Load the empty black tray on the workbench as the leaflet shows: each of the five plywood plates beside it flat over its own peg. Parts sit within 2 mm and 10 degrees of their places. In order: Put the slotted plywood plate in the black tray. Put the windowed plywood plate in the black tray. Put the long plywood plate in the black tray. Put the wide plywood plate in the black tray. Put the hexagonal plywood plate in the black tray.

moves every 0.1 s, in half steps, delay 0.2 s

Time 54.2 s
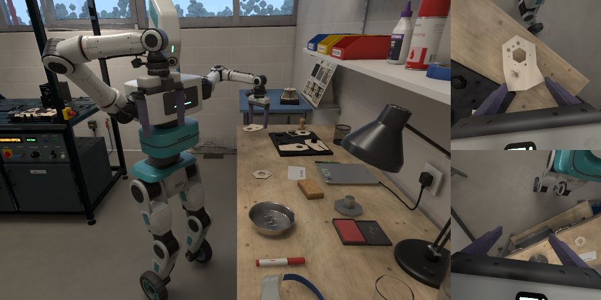C524 R450576456499600500562501579128e376519466 L547637641499600501446499584103e490568686

L543500463500584500500e555508479
L542502461500582500500e554510474
L543500460499582498500e552510473
L543500463499584498500
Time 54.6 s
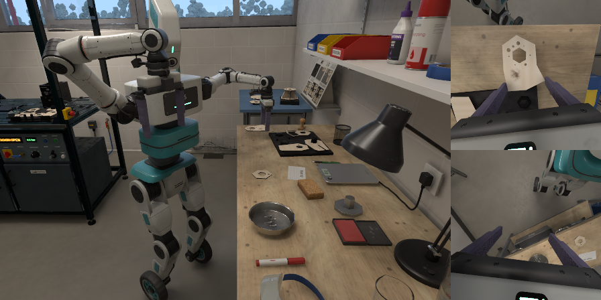C524 R450576456499600500562501579128e376519466 L557638633499600501506499600103e502570681

L543498463499584498500
L543500463500582500500
L542500461502582499500
L542500461502582499500
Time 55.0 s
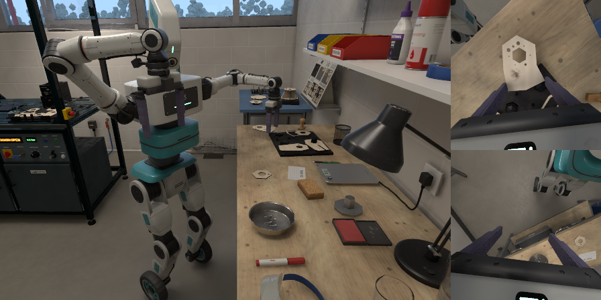C524 R450576456499600499562501579128e376519466 L566637624500600500564500577103e513573675

L541500464499580498500
L537504468499574498500
L526514477499552498500
L513524487500528500500
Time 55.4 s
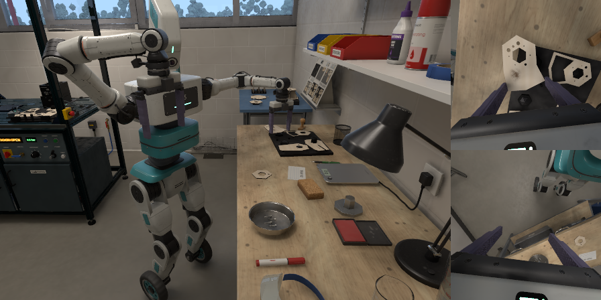C524 R450576456499600500562501579128e376519466 L575638616500600500597500526103e522575667

L506518494500512500500
L502506499
hold
hold
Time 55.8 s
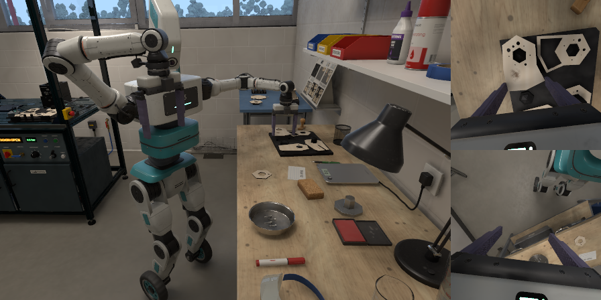C524 R450576456499600500562501579128e376519466 L578641614500600500600500506103e524576666

hold
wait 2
L500508500
L502516499
L502518499
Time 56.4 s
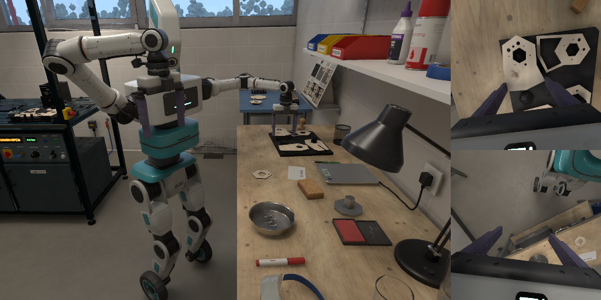C524 R450576456499600500562501579128e376519466 L578642614501600500600499507103e524576666

L500514500
L500512500
L500512500
L500508500
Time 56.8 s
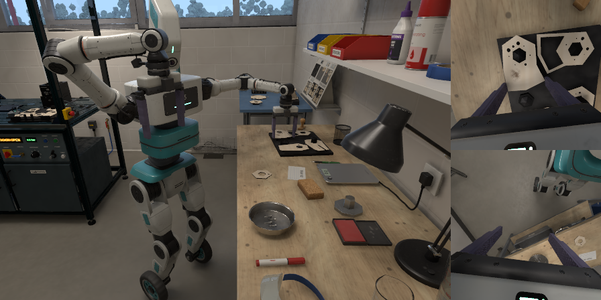C524 R450576456499600500562501579128e376519466 L578645613500600500600500507103e524576666

hold
hold
L500500500500500500510
L500500500500500500509
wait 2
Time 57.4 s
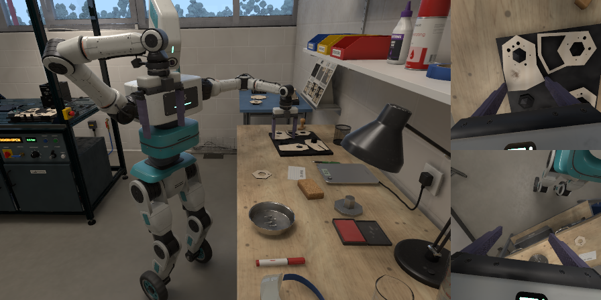C524 R450576456499600500562501579128e376519466 L578646613501600500600499507103e524577666

hold
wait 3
L496476493500500500493
L491454482500498500500
L476458449500494500500
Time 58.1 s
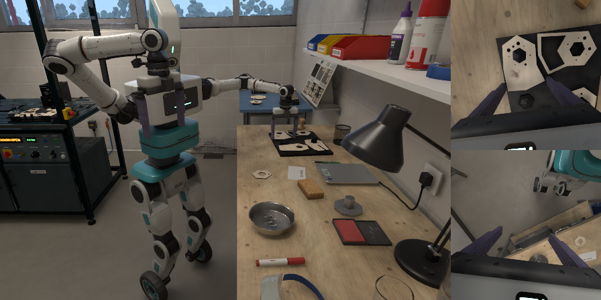C524 R450576456499600500562501579128e376519466 L578646613500600500600500507105e524576666

L462474418500492500500e528498469
L454486401500492500500e535500458
L451496396501490502500e539504448
L450500394501488502500
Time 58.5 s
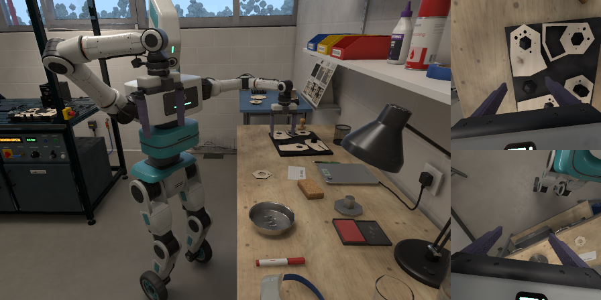C524 R450575456499600499562501579128e376518466 L573638603501600500599499510105e527576662

L451500392500490500500
L450500394498490501500
L450500394498490501500
L452500393500490500500
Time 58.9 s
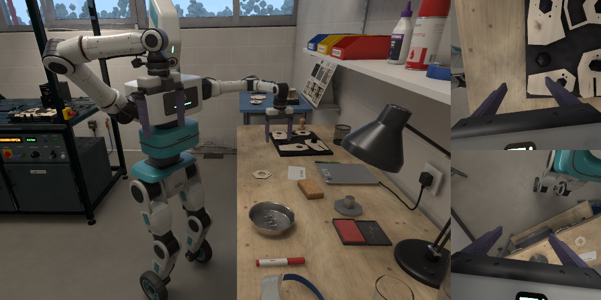C524 R450576456499600500562501579128e376519466 L563637580501600501598499518105e536578649

L452502393500490500500e527502409
L450500394498488501500
L450498394498488501500
L452500393498490501500
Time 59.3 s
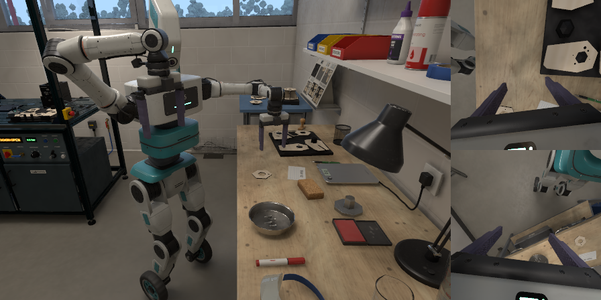C524 R450576456499600500562501579128e376519466 L551638553501600501596499527105e544580624

L453502395499490498500
L454510401499490498500
L459518413497492499500
L474530446
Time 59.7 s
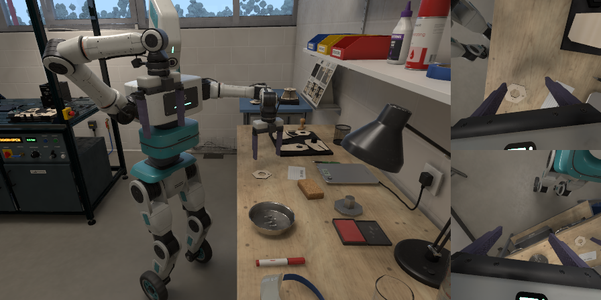C524 R450576456499600499562501579128e376519466 L541638530501600501594499535105e544581601

L489536478
L499524494
hold
L500500500500500500500
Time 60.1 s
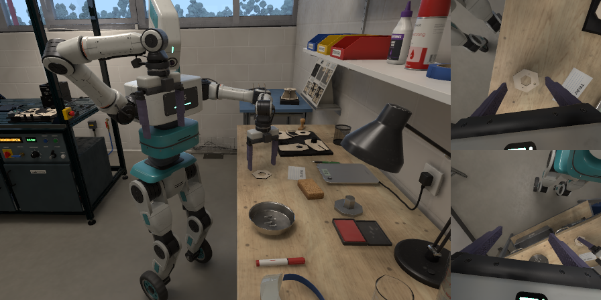C524 R450576456499600499562501579128e376519466 L536644520501600501593499538105e543584594

hold
hold
L503518501500498500500e500500504
L504534500
L503536501
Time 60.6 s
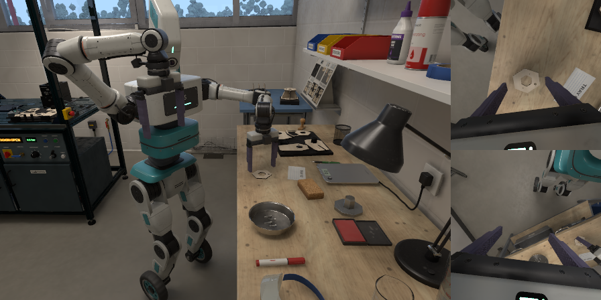C524 R450576456499600500562501579128e376519466 L536645520501600501593499538105e543584594

L500528500
L500514500
hold
hold
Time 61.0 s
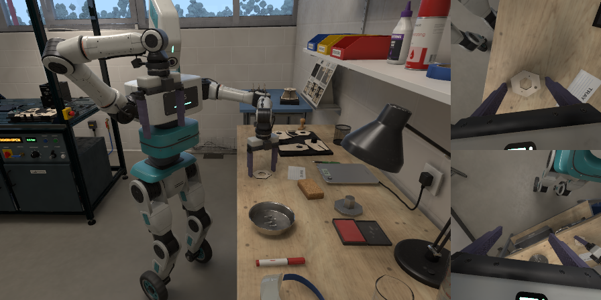C524 R450576456499600500562501579128e376518466 L536651520500600501592499539105e542586594

L500500500500500500460
L500500500500500500460
L500500500500500500460
hold
L500500500500500500460
L500500500500500500460
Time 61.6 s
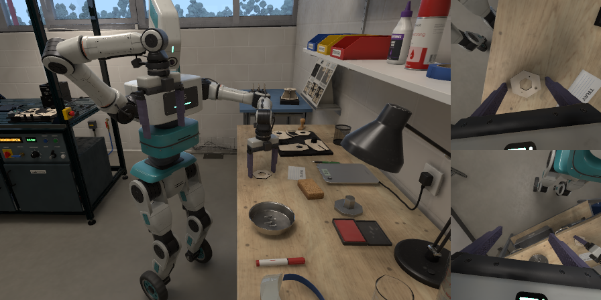C524 R450576456499600500562501579128e376518466 L536652520500600501592499539096e542587594

L500500500500500500490
L500500500500500500490
L500500500500500500490
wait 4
L502474503
L506448510500502500500
L519434535500508500500
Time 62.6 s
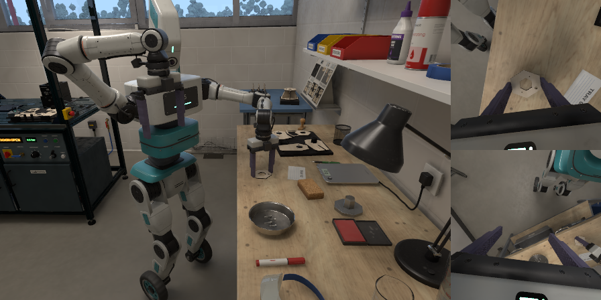C524 R450576456499600500562501579128e376518466 L537650520501600501592499538078e542586595

L534438564500516500500
L545460587501520502500
L551486600501522502500
L554498605501524502500e500492600
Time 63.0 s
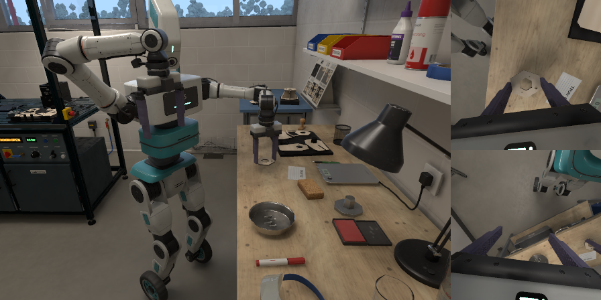C524 R449576456499600500562501579128e376518466 L543638533501600500596499529078e545581607

L556500604502526499500e493488600
L554500605502526499500
L554500605501524502500
L556500604501524502500
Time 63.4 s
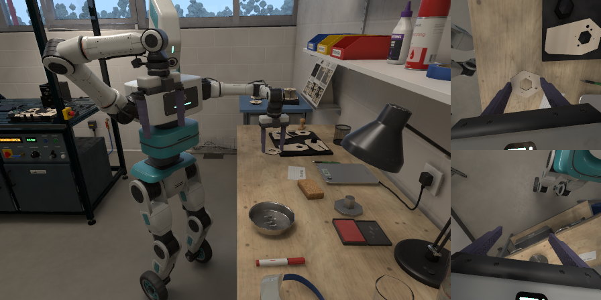C524 R450576456499600500562501579128e376519466 L555637556501600500600499510078e543579630

L556500604502524499500
L556500604502524499500
L554500605502524499500
L552502602502524499500
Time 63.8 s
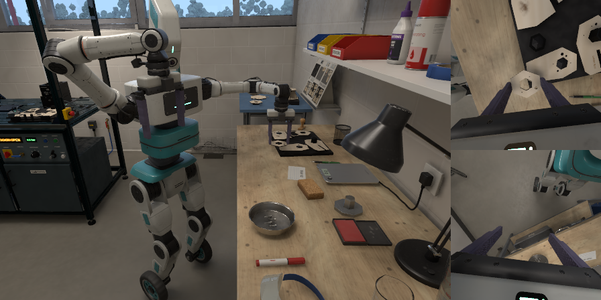C524 R450576456500600500562501579128e376519466 L567637579500600500600500492078e537578647

L548504590502522499500
L532514560500516500500
L516524530
L506520510502502499500
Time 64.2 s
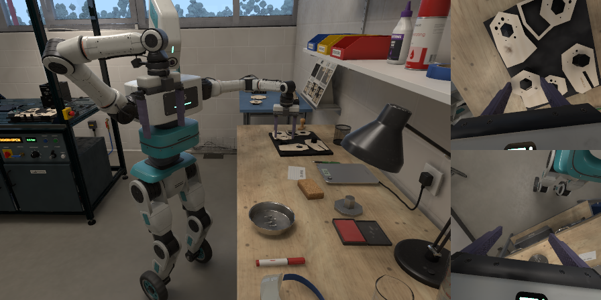C524 R450576456499600500562501579128e376519466 L576639598500600500597500476078e531577657

hold
L500500500
hold
hold
